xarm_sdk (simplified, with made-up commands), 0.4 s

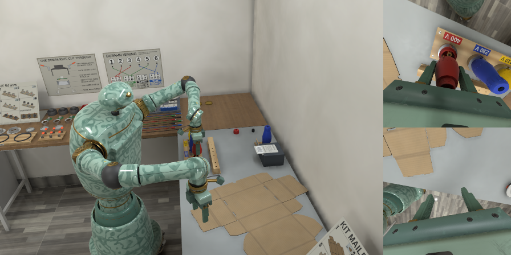R 639 -320 181, 1 0 -100, 73 -68 0, 66. L 460 179 114, -1 1 -100, -49 87 1, 51. Base. Camera 941 -1133 1045, -31 81 -49, 94 32 -6
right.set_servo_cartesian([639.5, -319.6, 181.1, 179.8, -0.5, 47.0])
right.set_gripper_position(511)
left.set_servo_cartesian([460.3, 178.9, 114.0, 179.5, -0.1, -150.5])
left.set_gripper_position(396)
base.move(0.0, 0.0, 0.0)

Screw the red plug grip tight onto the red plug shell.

right.set_servo_cartesian([639.2, -319.6, 181.3, 179.9, -0.5, 47.0])
left.set_servo_cartesian([460.0, 178.8, 101.4, 179.8, -0.2, -150.6])
left.set_gripper_position(319)
base.move(-0.2, 0.0, 0.0)
